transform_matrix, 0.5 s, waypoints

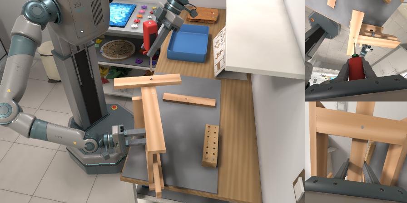R 713 -184 949, 65 76 0, 0 0 -100, 50. L 585 -72 1258, -22 -52 -82, 92 -38 -1, 42. Base. Camera 1168 -671 1818, -48 52 -71, 74 68 -1
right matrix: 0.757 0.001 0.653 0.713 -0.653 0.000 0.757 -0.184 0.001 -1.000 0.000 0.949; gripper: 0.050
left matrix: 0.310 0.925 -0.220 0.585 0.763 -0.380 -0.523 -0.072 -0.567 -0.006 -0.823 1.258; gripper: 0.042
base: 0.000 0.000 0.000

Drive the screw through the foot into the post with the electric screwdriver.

right matrix: 0.758 0.001 0.653 0.713 -0.653 0.002 0.758 -0.184 0.000 -1.000 0.002 0.950; gripper: 0.040
left matrix: 0.310 0.925 -0.220 0.585 0.763 -0.380 -0.523 -0.068 -0.567 -0.005 -0.824 1.259; gripper: 0.032
